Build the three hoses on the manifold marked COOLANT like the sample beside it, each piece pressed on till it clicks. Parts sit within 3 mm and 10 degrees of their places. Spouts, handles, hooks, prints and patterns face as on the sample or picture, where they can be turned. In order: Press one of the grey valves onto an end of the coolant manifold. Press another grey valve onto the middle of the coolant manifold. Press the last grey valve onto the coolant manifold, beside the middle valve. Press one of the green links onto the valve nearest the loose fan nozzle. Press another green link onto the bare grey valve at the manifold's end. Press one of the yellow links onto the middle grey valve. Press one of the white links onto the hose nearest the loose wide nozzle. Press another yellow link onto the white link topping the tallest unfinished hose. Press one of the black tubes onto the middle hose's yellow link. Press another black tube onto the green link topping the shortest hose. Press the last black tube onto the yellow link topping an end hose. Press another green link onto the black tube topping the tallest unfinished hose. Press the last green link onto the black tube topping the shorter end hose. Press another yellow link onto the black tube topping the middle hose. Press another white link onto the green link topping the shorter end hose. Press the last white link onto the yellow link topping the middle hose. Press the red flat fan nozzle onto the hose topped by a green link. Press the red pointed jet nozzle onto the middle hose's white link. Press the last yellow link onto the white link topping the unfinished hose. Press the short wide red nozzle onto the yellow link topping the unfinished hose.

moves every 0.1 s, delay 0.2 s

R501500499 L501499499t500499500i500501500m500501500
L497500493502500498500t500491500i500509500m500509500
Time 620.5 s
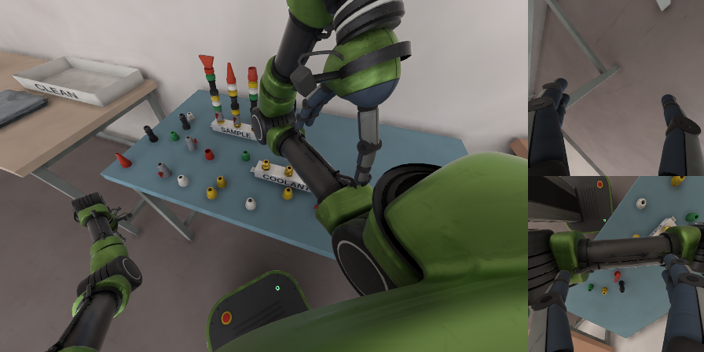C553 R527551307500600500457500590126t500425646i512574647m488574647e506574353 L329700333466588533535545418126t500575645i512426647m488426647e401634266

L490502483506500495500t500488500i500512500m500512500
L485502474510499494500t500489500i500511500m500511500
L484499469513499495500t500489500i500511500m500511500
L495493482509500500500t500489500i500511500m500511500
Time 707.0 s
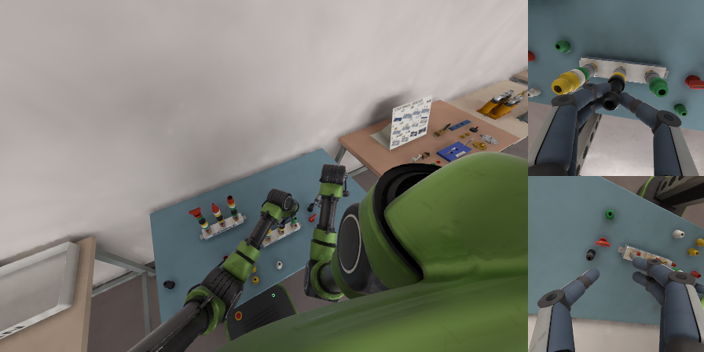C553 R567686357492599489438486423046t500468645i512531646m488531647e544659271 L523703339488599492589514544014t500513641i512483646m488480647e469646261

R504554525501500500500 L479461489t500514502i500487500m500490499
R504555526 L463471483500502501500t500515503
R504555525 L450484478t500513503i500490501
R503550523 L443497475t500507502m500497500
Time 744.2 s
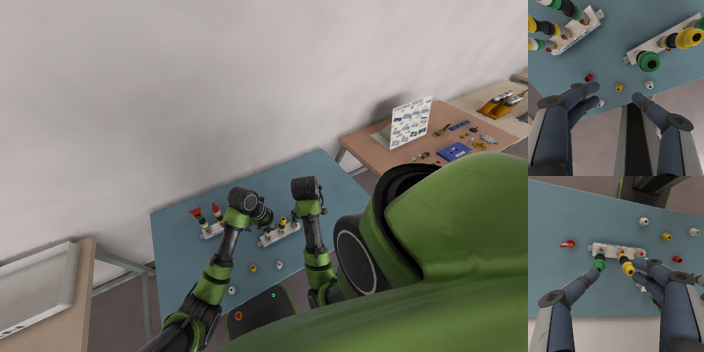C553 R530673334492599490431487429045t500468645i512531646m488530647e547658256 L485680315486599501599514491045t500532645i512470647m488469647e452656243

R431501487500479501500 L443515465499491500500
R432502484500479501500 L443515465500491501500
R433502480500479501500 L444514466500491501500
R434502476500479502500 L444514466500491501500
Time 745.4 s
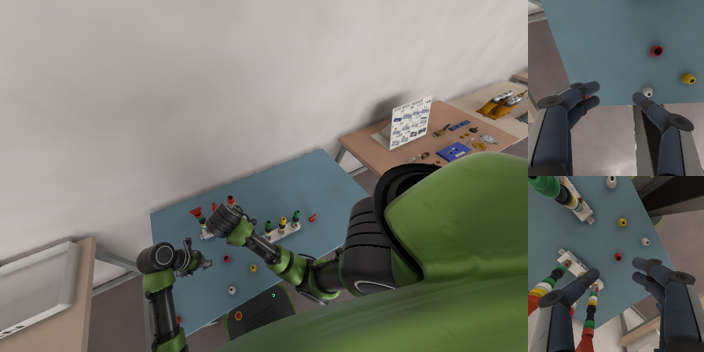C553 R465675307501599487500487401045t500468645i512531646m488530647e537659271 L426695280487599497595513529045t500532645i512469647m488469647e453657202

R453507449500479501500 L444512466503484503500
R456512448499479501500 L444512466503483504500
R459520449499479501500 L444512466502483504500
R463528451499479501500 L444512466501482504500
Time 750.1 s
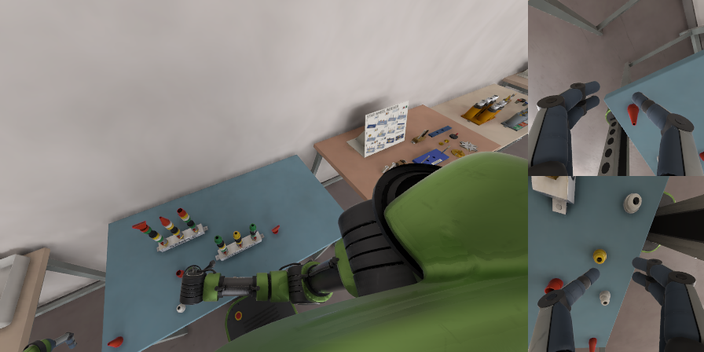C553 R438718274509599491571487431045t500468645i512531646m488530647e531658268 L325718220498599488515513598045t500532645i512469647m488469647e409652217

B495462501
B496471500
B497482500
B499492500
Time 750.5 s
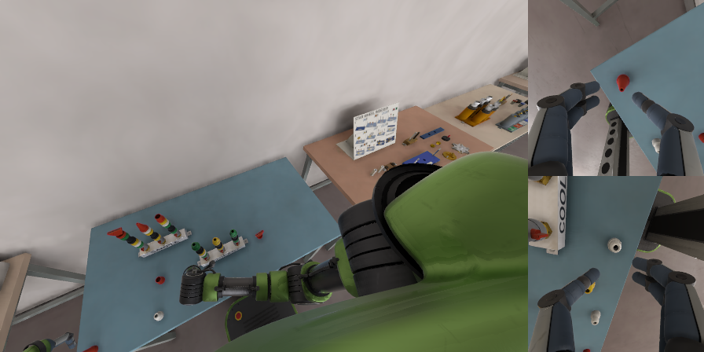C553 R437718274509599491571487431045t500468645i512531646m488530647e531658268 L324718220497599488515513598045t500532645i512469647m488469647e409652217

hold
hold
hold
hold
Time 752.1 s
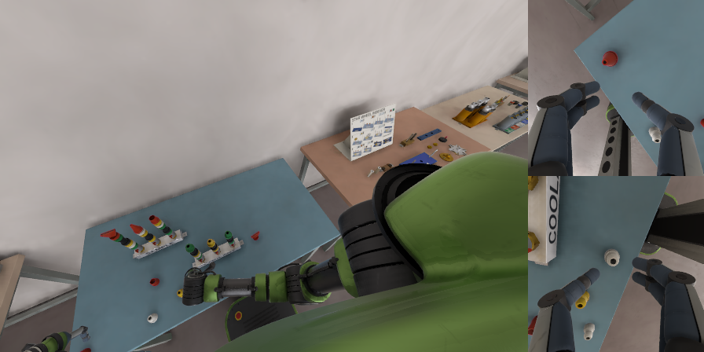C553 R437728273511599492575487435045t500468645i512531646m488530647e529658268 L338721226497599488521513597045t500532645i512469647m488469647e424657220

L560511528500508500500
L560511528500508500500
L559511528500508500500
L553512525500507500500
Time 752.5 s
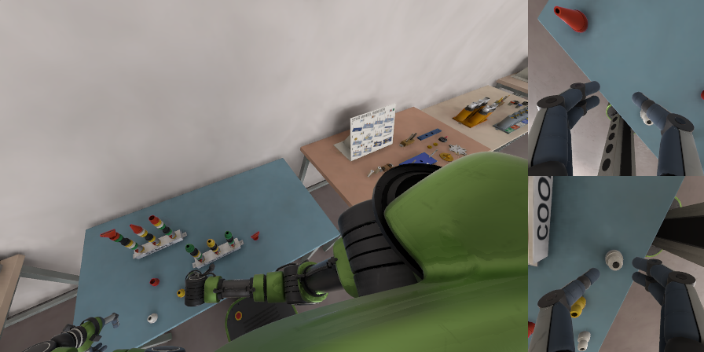C553 R436733273510599492577487438045t500468645i512531646m488530647e528658268 L361725238495599488532513594045t500532645i512469647m488469647e444659221

L545513521500506500500
L532514514501504499500
L521514509501503499500
L511510504
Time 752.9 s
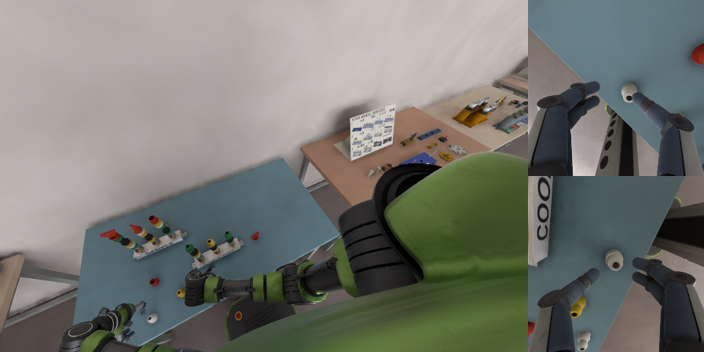C553 R435733273510599492577487437045t500468645i512531646m488530647e528657268 L377730245494599487539514591045t500532645i512469647m488469647e456658218

hold
hold
hold
hold
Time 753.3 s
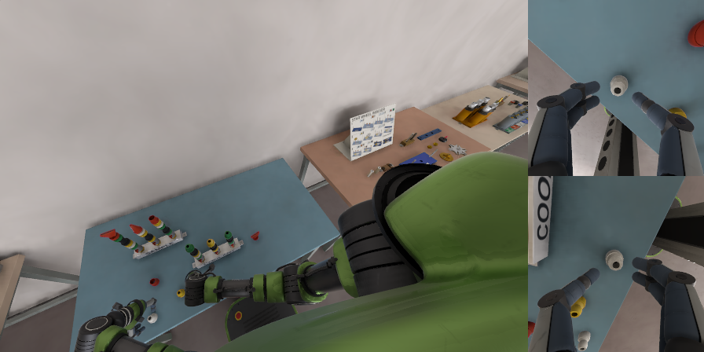C553 R435733273510599492577487437045t500468645i512531646m488530647e528657268 L379733247495599488540513591045t500532645i512469647m488469647e457658217

hold
R501499500
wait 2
R502508501t500508500i500492500m500492500
R503517502t500512500i500489500m500488500
R503522502t500512500i500489500m500488500
R502519501500500500500t500502500i500499500m500499500
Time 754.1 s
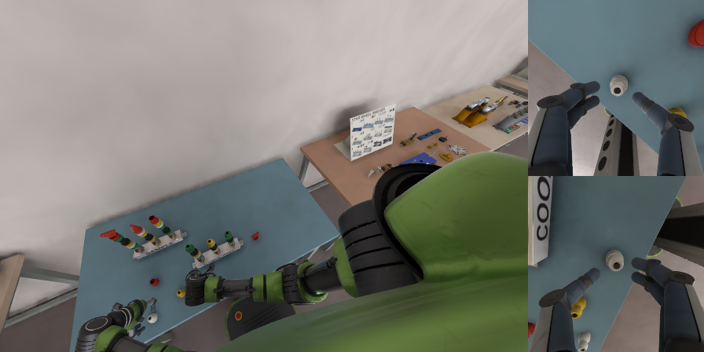C553 R436735273510599492577487437034t500474645i512525646m488525647e528657268 L379733247495599488540513591045t500532645i512469647m488469647e457658218

R501512500t500511496i500491498m500491497
Rt500525488i500480493m500480492
Rt500538477i500468486m500468485
R501498499t500535476i500471485m500467483
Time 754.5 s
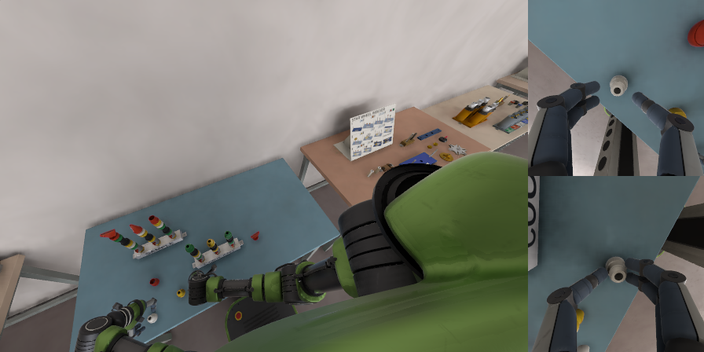C553 R436740274510599492577487437014t500485643i512515645m488517645e526657268 L379733247495599488540513591045t500532645i512469647m488469647e457658217

R502488500500501500500t500532480i500474487m500468484
R503475501500502500500t500527485i500478490m500472487
R507460505500504500500t500522489i500482492m500476490
R510453509500505500500
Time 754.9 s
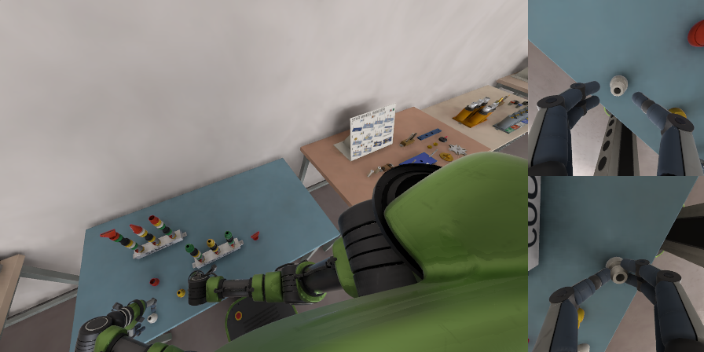C553 R436737274510599492576487437012t500486642i512515645m488517645e527657268 L379733247495599488540513591045t500532645i512469647m488469647e457658217

R509464508t500524488i500481491m500475489
R506481504t500527485i500478490m500472487
Rt500530482i500475488m500469485
Rt500531481i500474487m500468484
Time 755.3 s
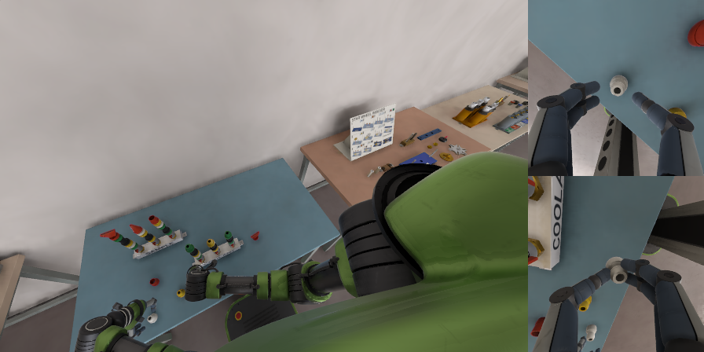C553 R438724276510599491573487433013t500486642i512515645m488517646e532658268 L379733247495599488540513591045t500532645i512469647m488469647e457658217

hold
R501498499i500475487m500469484
R502489500t500530482i500475488
R503477502
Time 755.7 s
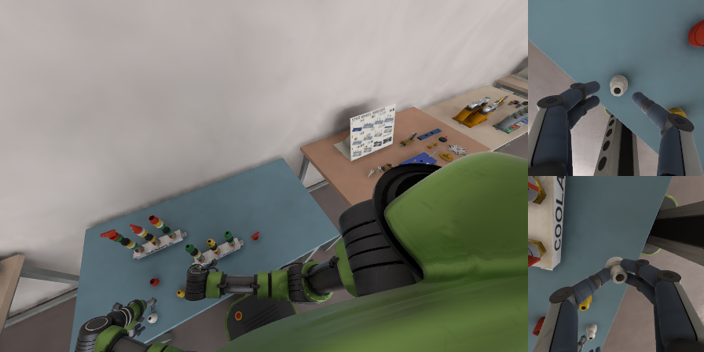C553 R439724276510599491573487433012t500486642i512514645m488517645e532658268 L379733247495599488540513591045t500532645i512469647m488469647e457658217

R508463506499501500500
R512454511t500528485i500477489m500471486
R518450519498502500500t500523489i500482492m500475489
R523450527498503500500i500481492
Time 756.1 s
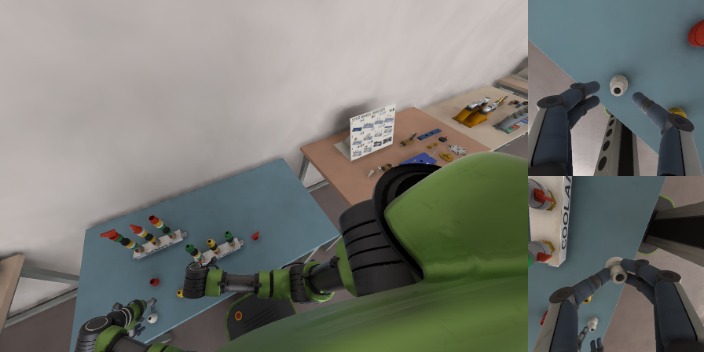C553 R441713278510599490573486433012t500486642i512514645m488517646e534658269 L379733247495599488540513591045t500532645i512469647m488469647e457658218

R526454536499505499500t500526486i500479490m500472487
R525458542499506499500t500529483i500476488m500470485
R523464547499507499500
R520468552499508500500t500529484
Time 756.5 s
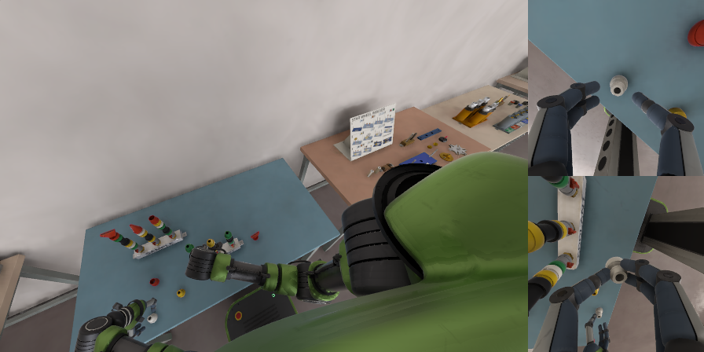C553 R448697290509599488569485430013t500486642i512514645m488517646e538659269 L379733247495599488540513591045t500532645i512469647m488469647e457658217

R517470554499510500500i500477489m500471485
R515473555499511500500
R514479551499511499500
R512486545500510499500
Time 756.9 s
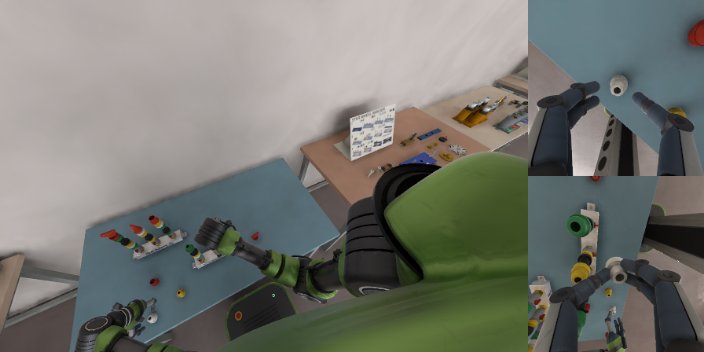C553 R455685311507599485560483421012t500486642i512514645m488517646e535658272 L379733247495599488540513591045t500532645i512469647m488469647e457658217

R509497532500508500500t500523488i500481491m500475488
R507505520500506500500t500518493i500485494m500479491
R504507509500504500500
Rt500519492
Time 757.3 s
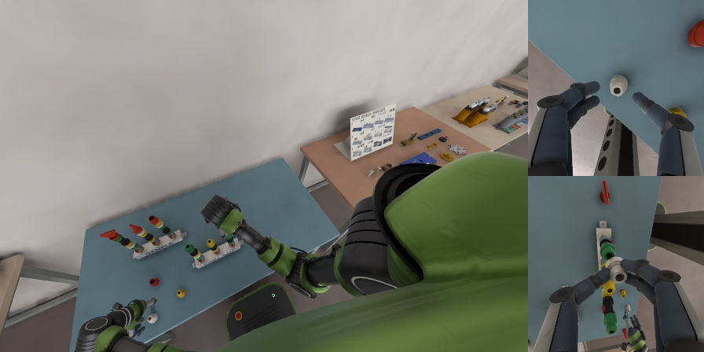C553 R458684321506598483552482416013t500485643i512514645m488517646e533658275 L379733246495599488540513591045t500532645i512469647m488469647e457658217

hold
Rt500518492i500486494m500480491
hold
R501500500501500500500t500521490i500485493m500478490
R502503500502500501500t500523488i500482492m500476489
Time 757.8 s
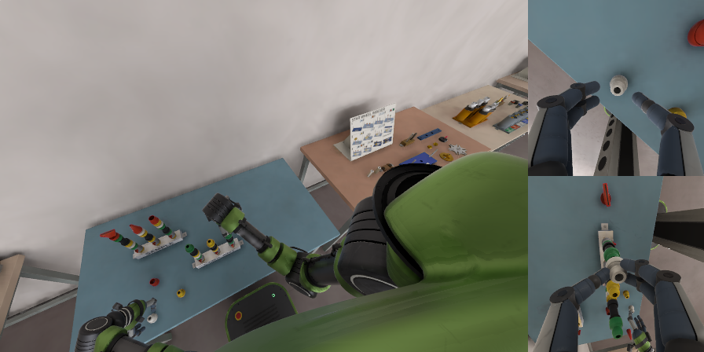C553 R458685322506598483551482416013t500485643i512514645m488517646e532658275 L379733246495599488540513591045t500532645i512469647m488469647e457658217

R503507499503500501500t500524488m500475488
R504511499503500501500
R503514499
R501515499
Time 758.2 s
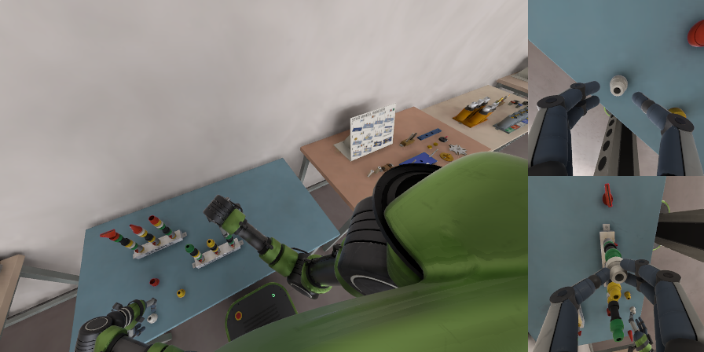C553 R458687322505599486551485415013t500485643i512514645m488517646e534658274 L379733246495599488540513591045t500532645i512469647m488469647e457658217

R500516500
R499517500
R500517500
R501518499t500528483i500478489m500474488
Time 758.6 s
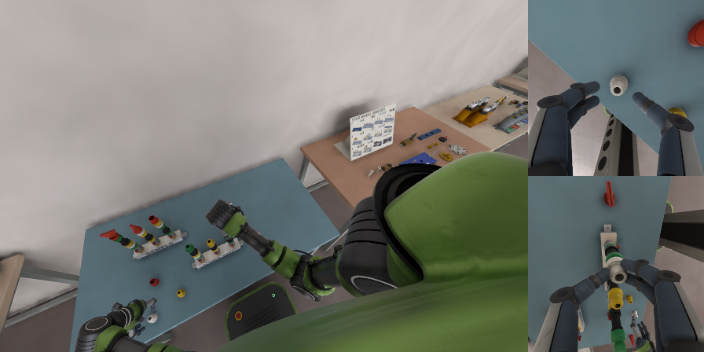C553 R458692323505599487551486415013t500486643i512514645m488517645e535658273 L379733247495599488540513591045t500532645i512469647m488469647e457658217

Rt500531480i500475487m500471486
R502513500t500534477i500472486m500468484
R502508500t500533478
R502503500
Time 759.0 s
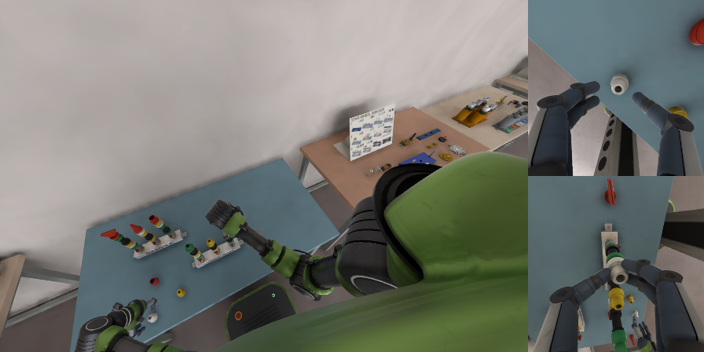C553 R457692324504599487551486415012t500487641i512515644m488518645e534658275 L379733247495599488540513591045t500532645i512469647m488469647e456658219

R502498500500500500500
R502497499
hold
Rt500531480i500473487m500469485
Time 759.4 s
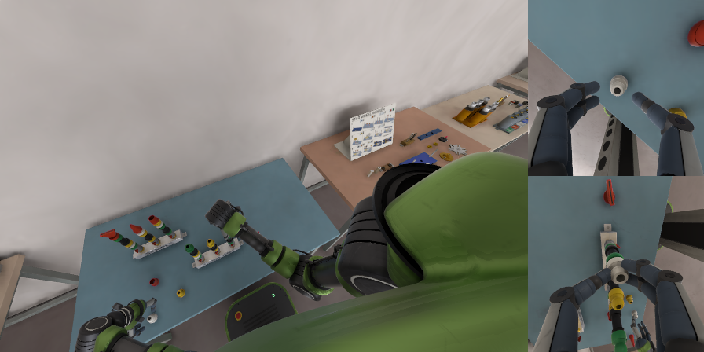C553 R458692322505599486551485415012t500487642i512515644m488518645e536658273 L379732246495599488540513591045t500532645i512469647m488469647e457658217

hold
R501497500t500533478i500472486m500467484
Rt500526485i500478490m500475489 L501501500t500496500i500504500m500504500
R501499500t500509496i500492497m500491497 L501509500500501501500t500488500i500512500m500512500
R501498500t500499500i500501500m500501500 L501517501t500488500i500512500m500512500
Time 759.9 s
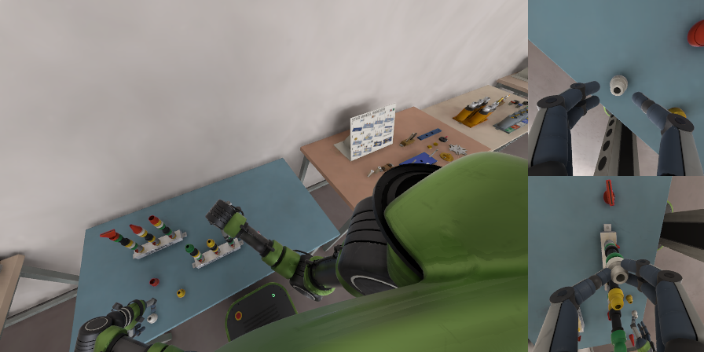C553 R458692322505599486551485415012t500487642i512515644m488518645e536658273 L379733246495599488540513591044t500531645i512470647m488470647e457658217

R501489500t500498500i500502500m500502500 L502521500t500489500i500511500m500511500
R504481500t500498500i500503500m500503500 L501519500t500489496i500508497m500509497
R515486505501499500500t500497500i500504500m500503500 L501512500t500497500i500503500m500503500
R528502509t500488502i500511501m500509501 Lt500493497i500505498m500506498
